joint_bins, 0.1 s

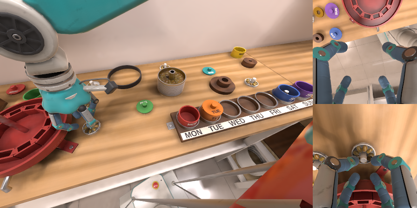R joints 72 11 -88 84 70 -67 -29, 371 57 53, 3 14 -99, -48 87 11, 30, tips 0 -22 123, 22 0 123, 0 22 123, -22 0 123. L joints 104 82 -103 137 -80 69 -5, 314 277 266, 0 -1 -100, 25 -97 0, 76, tips 0 45 123, 45 0 123, 0 -45 123, -45 0 123. Torso joints 585. Base. Head -30 52. Camera 142 -37 313, 54 -31 -79, -50 -87 0

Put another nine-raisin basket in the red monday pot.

126 127 127 125 127 130 127 47 128 133 128 124 128 128 128 124 128 132 128 128 128 128 128 128 128 128 128 154 128 128 128 128 128 128 128 128 128 128 128 128 128 128 128 128 128 128
